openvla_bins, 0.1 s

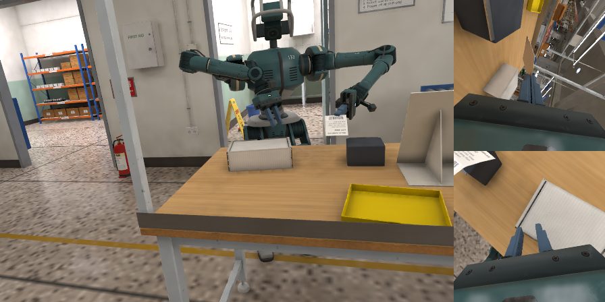R 196 -114 1245, 37 92 -8, -80 28 -54, 26. L 424 -138 1195, -63 51 -59, -17 -83 -53, 0. Base. Camera 414, -11 -95 -28

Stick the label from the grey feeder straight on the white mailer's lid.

128 128 128 128 128 128 60 110 129 131 128 126 126 0 128 128 128
